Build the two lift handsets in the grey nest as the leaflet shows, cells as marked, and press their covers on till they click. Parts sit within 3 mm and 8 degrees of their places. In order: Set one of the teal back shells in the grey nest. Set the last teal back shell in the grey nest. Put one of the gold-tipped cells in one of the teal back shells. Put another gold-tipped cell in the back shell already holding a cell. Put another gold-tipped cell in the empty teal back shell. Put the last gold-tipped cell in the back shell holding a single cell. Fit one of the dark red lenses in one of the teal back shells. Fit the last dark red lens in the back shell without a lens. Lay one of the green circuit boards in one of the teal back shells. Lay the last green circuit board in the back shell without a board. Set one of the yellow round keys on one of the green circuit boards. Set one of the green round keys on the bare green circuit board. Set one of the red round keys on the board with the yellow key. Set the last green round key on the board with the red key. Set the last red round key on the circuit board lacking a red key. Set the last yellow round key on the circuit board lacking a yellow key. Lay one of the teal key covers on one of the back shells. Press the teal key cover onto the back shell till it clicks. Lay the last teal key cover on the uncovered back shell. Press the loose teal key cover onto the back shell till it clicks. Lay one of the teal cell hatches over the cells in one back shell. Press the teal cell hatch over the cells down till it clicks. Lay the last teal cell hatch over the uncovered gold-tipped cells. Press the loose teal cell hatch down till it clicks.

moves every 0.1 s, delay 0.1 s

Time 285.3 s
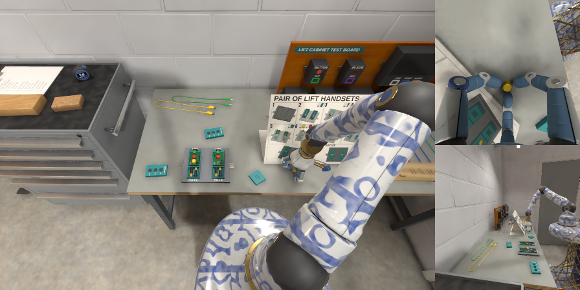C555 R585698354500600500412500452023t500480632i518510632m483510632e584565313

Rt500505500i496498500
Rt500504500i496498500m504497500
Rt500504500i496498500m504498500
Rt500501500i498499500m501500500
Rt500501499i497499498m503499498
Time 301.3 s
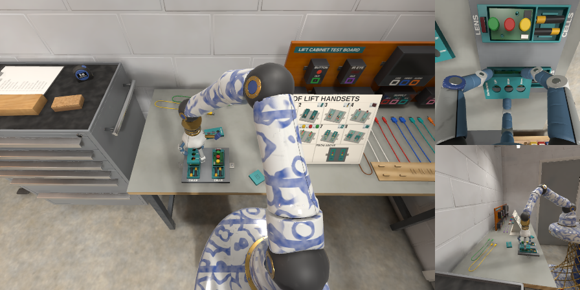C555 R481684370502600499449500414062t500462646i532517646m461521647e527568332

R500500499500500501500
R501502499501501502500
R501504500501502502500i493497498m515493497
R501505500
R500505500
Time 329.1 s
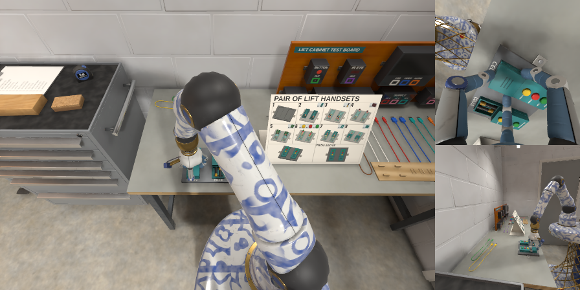C555 R477689354500600502500498600054t500467646i532517646m469517646e499559312

R500500500
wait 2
Rt500502500i493498499m507498499
R500499500t500501500i499500500m501500500
Rt500499500i501500500m499500500
Rt500498500i501501500m499501500
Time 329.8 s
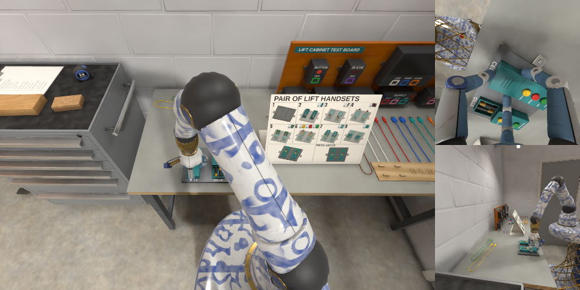C555 R477689354500600502500498600056t500466646i533518647m467518647e499559312

Rt500498500i501501500m499501500
Rt500497500i502502500m498502500
Rt500496500i503502500m497502500
hold
Rt500497500i502501500m499501500
Rt500497501i501501500m499501500
hold
R500499500i500501500
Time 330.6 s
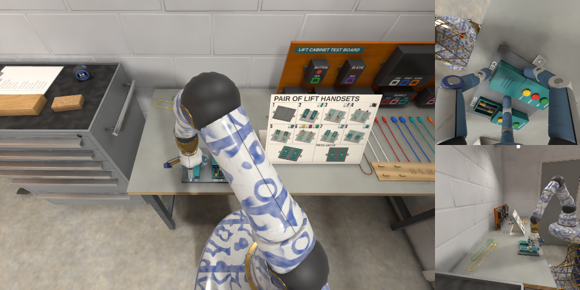C555 R477689354500600502500498600066t500459646i536520647m464520646e499559312

Rm500501500
R500499500
R501497500
R501494500
R500491500
R500490499
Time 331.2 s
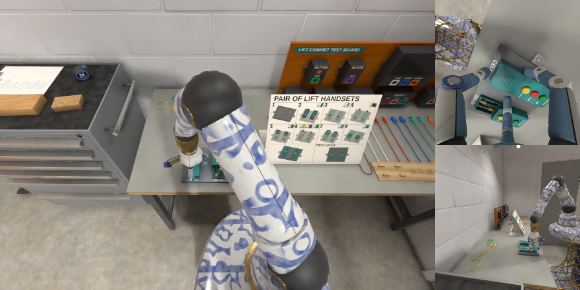C555 R477687354500600502500498600067t500458647i536521647m464521646e499558311

R500493500t500506500i495498500m504498500
R500496500t500511500i491495500m509495500
Rt500513500i489494500m510494500
R500500500t500512500i489494500m510494500
R500500501499501500500t500506500i495497500m506497500
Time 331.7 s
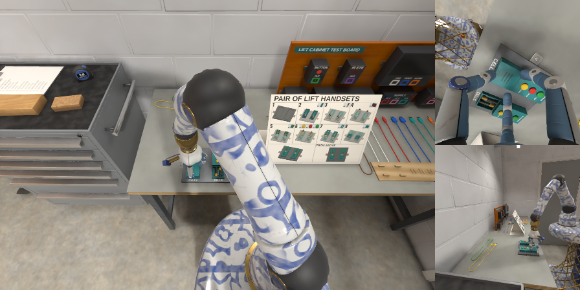C555 R477684354500600502500498600046t500470647i527516647m472516647e500556310

Rt500504500i495497500m504498500
R500500501t500502499i498499499
R500500501499500500500t500506498i494496498m506497498
Rt500501500i500499500m500499500
Rt500503499i497498499m503498499
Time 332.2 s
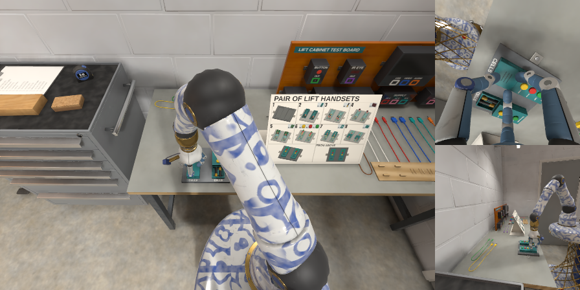C555 R477684354500600500501500600029t500478646i520512646m479512646e500557310

Rt500498501i501501501m500500501
R500500500
hold
R500501500
R500502500t500499500
R500504500
R500505500
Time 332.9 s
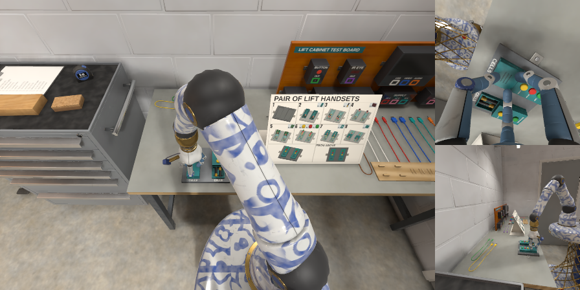C555 R477685354500600500501500600031t500476647i520512647m479512647e500557311

R500505500
R500505500
R500507500
R500508500
hold
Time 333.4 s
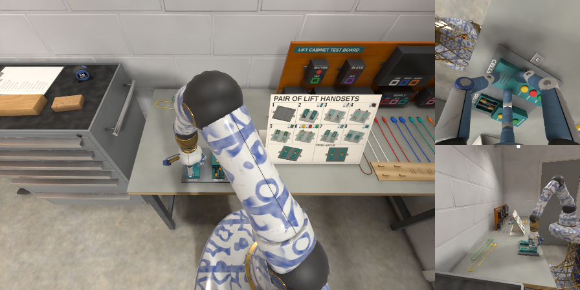C555 R477686355500600500501500600031t500476646i520512646m479512646e499558312

Rm500500501
Ri501501501
hold
R500505500t500498501i503502501m497502501
R500500500t500497501i504503501
R501494500m496503501
R501489500i504502501
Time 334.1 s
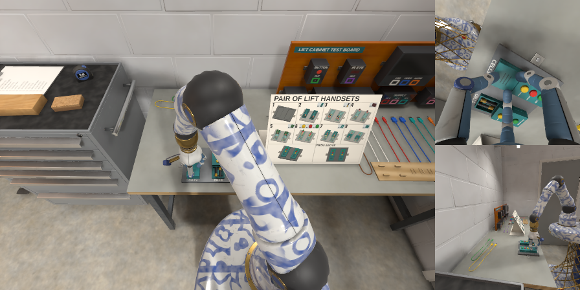C555 R477686354500600500501500600035t500474647i522513647m478513647e500558311

R506487498i501500500m499501500
R517488494i499499500m501499500
R530490490t500501500
R540494486
R545497484
